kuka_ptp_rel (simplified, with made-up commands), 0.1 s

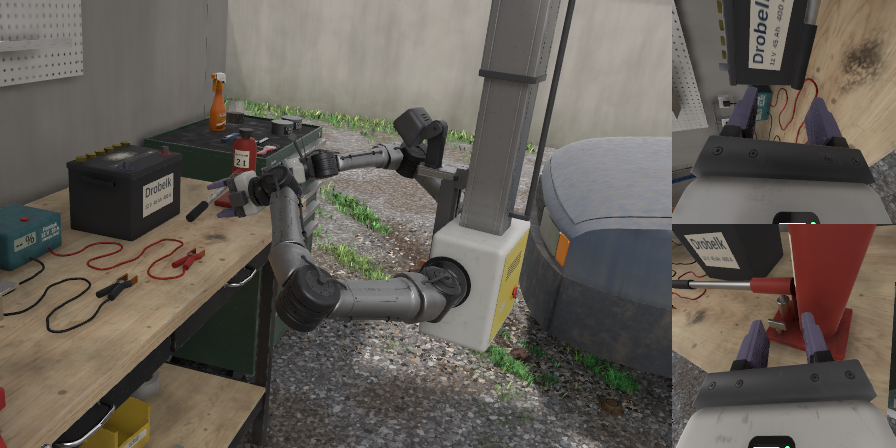R joints 118 27 -105 95 49 -25 -111, 647 16 992, 73 64 -23, 65 -76 -1, 42. L joints 116 69 -85 116 57 -70 -29, 554 367 1026, 93 8 -37, -36 -12 -93, 60. Torso joints 24. Base. Camera -334 1570 1514, 41 -85 -33, -88 -46 10

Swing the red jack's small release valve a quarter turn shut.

R: PTP_REL {A1 -1.52, A2 0.27, A3 0.15, A4 -0.10, A5 -1.53, A6 2.77, A7 -0.79}
L: PTP_REL {A1 -0.37, A2 -0.73, A3 -0.08, A4 0.02, A5 -0.64, A6 -0.18, A7 0.81}
